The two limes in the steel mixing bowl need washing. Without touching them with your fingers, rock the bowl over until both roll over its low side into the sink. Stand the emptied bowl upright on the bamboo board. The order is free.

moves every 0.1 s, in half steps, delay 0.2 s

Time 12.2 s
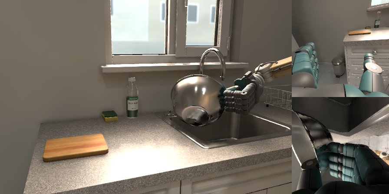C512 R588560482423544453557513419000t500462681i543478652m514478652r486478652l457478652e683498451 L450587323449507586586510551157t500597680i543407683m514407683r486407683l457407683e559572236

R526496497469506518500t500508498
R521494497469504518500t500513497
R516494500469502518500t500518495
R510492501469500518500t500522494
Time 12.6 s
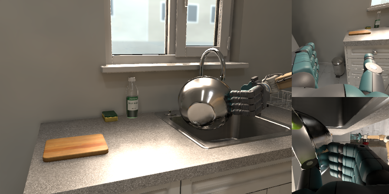C512 R594560482417523449551496414000t500461681i543478652m514478652r486478652l457478652e684512448 L450587323449507586586510551157t500597680i543407683m514407683r486407683l457407683e559572236

R506490503471500517500
R505490504471500517500
R505490504472498516500
R503490505476498514500
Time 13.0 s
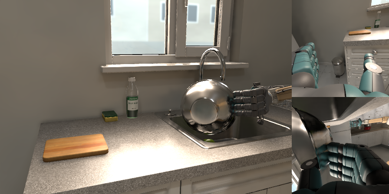C512 R597559483415501448551480416000t500461681i543478651m514478651r486478651l457477651e679525446 L449587323449507586586510551157t500597680i543407683m514407683r486407683l457407683e559572236

R502488503481500511500
R503488501485500511500
R504488500489500509500
R502490499492500507500
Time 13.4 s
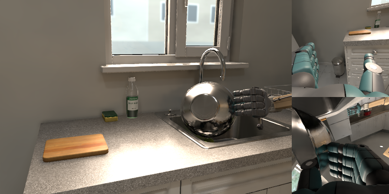C512 R597558485415484449553468421000t500461681i543478651m514478651r486477651l457477651e671534446 L449587323449507586586510551157t500597680i543407683m514407683r486407683l457407683e559572236

R501490497
hold
hold
hold
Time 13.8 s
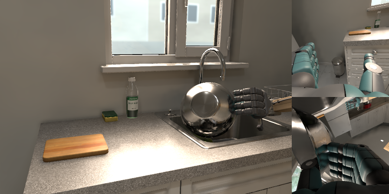C512 R598557486416477451554465424000t500461681i543477651m514478651r486477651l457477651e669536446 L450587323449507586586510551157t500597680i543407683m514407683r486407683l457407683e559572236

hold
R501494495
hold
hold
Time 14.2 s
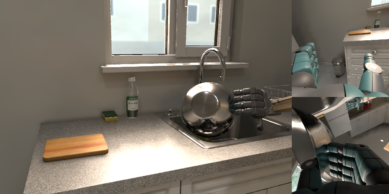C512 R598557486416477451554465424000t500461681i543477651m514478651r486477651l457477651e669536446 L450587323449507586586510551157t500597680i543407683m514407683r486407683l457407683e559572236

hold
R500490493507500500500
R498486489512500497500
R492482486522500494500
R483480482530498492500
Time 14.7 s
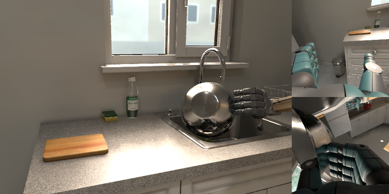C512 R598556486416479450554466423000t500461681i543477651m514478651r486477651l457477651e670535446 L449587323449507586586510551157t500597680i543407683m514407683r486407683l457407683e559573236

R473480477533496490500
R464482474535494489500
R458484476535494489500
R455486478535494489500
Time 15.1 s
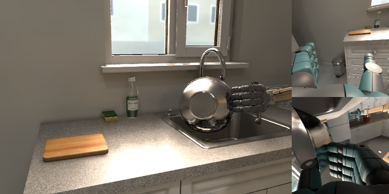C512 R594554482416495446554477419000t500461681i543477651m514478651r486477651l457477651e677526447 L450587323449507586586510551157t500597680i543407683m514407683r486407683l457407683e559572236

R452488477538494490500
R450488478538492490500
R450492478536492491500
R449494479537492492500
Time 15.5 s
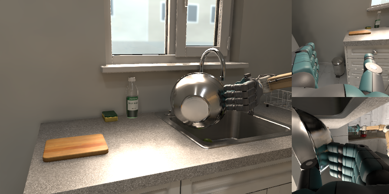C512 R583553478420517443557493418000t500461681i543478651m514478651r486477651l457477651e680514450 L449587323449507586586510551157t500597680i543407683m514407683r486407683l457407683e559573236

R447494480537492492500
R443496482537492492500
R443500482538492494500
R442500483538490494500
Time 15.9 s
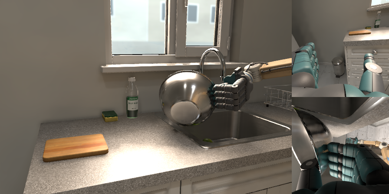C512 R572553473426538445563509423000t500461681i543478651m514478651r486478651l457477651e677506453 L449587323449507586586510551157t500597680i543407683m514407683r486407683l457407683e559573236

R440502484537490497500
R438504485537492497500
R438506485537492497500
R436508486538490499500
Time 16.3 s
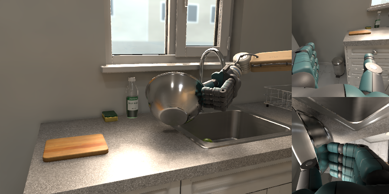C512 R559555469433557451570525433000t500461681i543478651m514478651r486478651l457477651e671508455 L449587323449507585586510551157t500597680i543407683m514407683r486407683l457407683e559573236

R432510486537490500500
R432510486537490500500t500512499
R428510486538488501500t500517498
R425508486536488502500t500518497
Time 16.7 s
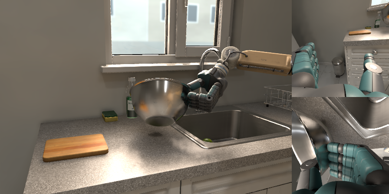C512 R545558467439570463576539448000t500461681i543478651m514478651r486478651l457478651e659520456 L449587323449507585586510551157t500597680i543407683m514407683r486407683l457407683e559573236

R422506485537488504500t500520496
R418506485537486504500t500521494
R412506484537486504500t500522494
R407506482535486505500
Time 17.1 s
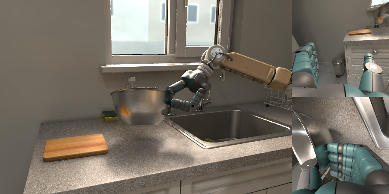C512 R530562465442578475580548465000t500461681i543478652m514478652r486478652l457478652e640534453 L449587323448507585586510551157t500597680i543407683m514407683r486407683l457407683e560573236

R407504479532486507500t500507499
R410502480527486507500t500512498
R416502479523486508500t500517497
R421502479517488506500t500518497
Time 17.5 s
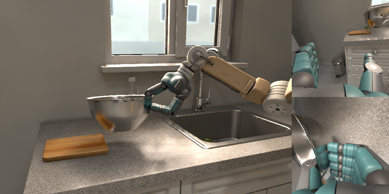C512 R507564461443581491582557491000t500462681i543478652m514478652r486478652l457478652e616545444 L449587323448507585586510551157t500597680i543407683m514407683r486407683l457407683e560573236

R430504478510488506500t500519496
R436504477506490506500t500520496
R444508479503490505500
R450510481503492505500t500510499
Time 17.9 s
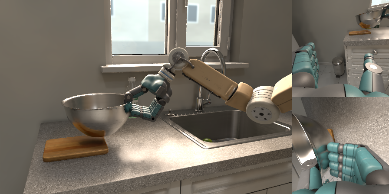C512 R489566457442581495581559506000t500462681i543478652m514478652r486478652l457478652e598546435 L449587323449507585586510551157t500597680i543407683m514407683r486407683l457407683e560573235

R456512484500494504500t500514498
R463514484500494504500t500519496
R472516488500494504500t500520495
R480516493500496504500t500521494
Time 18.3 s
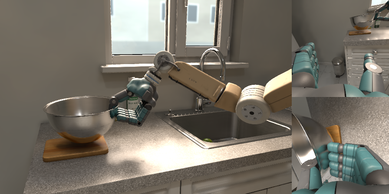C512 R477569452442581492580559512000t500462681i543478652m514478652r486478652l457478652e588544429 L449587323449507585586510551157t500597680i543407683m514407683r486407683l457407683e560573235

R491516496t500522494
R498514497
R502506499
R504500500
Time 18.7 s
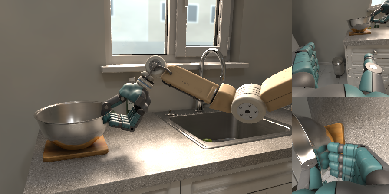C512 R472574450442581491579559515000t500462681i543478652m514478652r486478652l457478652e583543426 L449587323449507586586510551157t500597680i543407683m514407683r486407683l457407683e560573235

hold
hold
R503498501499500498500t500504499i500497496m500497496r500497496l500496496
Rt500501500i500499499m500499499r500499499l500499499
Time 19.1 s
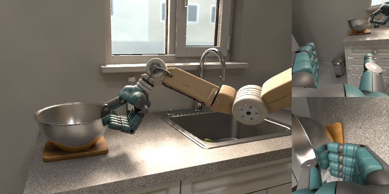C512 R471575450441580491579560515000t500462681i543478652m514478652r486478652l457478652e584544426 L449587323449506586586510551157t500597680i543407683m514407683r486407683l457407683e560573235

Rt500499500i500501500m500501500r500501500l500501500
Ri500502501m500502501r500502501l500501501
Rt500499500i500502501m500502501r500502501l500502501
Rt500498500i500502501m500502501r500502501l500502501
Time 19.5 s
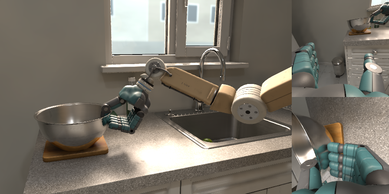C512 R471575450442581490579559514000t500460681i543478652m514478652r486478652l457478652e583543426 L449587323449506586586510551157t500597680i543407683m514407683r486407683l457407683e560573235

Rt500495500i500515512m500515512r500516513l500516513
Rt500489499i500536523m500536523r500539524l500539524
Rt500482499i500546525m500546525r500546525l500546525
Rt500481499i500543518m500543518r500545518l500545518
Rt500481500i500539510m500539510r500541510l500541510
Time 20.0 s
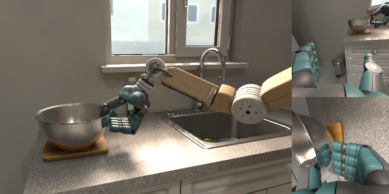C512 R471575450442581490579559515011t500456681i543493664m514493664r486493664l457493664e583543426 L449587323449506586586510551157t500597680i543407683m514407683r486407683l457407683e560573235

Rt500482500i500527505m500527505r500530506l500530506
Rt500488500i500526502m500526502r500526502l500526502
Rt500494499
Rt500499499
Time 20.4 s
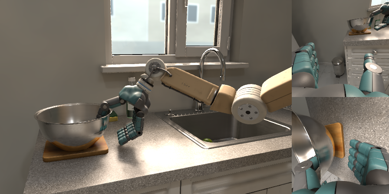C512 R471575450442581490579559515082t500437681i543544683m514544683r486544683l457544683e584543426 L449587323449506586586510551157t500597680i543407683m514407683r486407683l457407683e560573235

Rt500502500i500505500m500505500r500505500l500505500
Rt500504500i500502500m500502500r500502500l500502500
R504496500
hold
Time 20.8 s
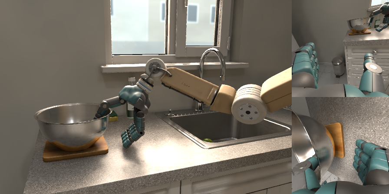C512 R471575450442581490579559515102t500433680i543561684m514561684r486561684l457561684e584543426 L449587323449506586586510551157t500597680i543407683m514407683r486407683l457407683e560573235

R507496500
R507496500
R507494500
R509488499
R509478499
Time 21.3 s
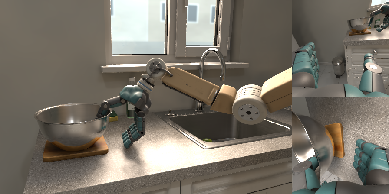C512 R472575451442581490579559515100t500435680i543561684m514561684r486561684l457561684e584544426 L449587323449506586586510551157t500597680i543407683m514407683r486407683l457407683e560573235

R509466499
R507448500499500498500
R510430501500500496500
R514414501500500493500
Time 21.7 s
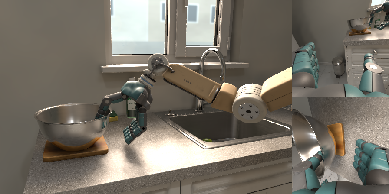C512 R473570451442581490579559514100t500435680i543561684m514561684r486561684l457561684e585543428 L449587323449506586586510551157t500597680i543407683m514407683r486407683l457407683e560573235

R522410501501498490500
R537416504501498490500
R556428509502500487500
R574446513502500487500
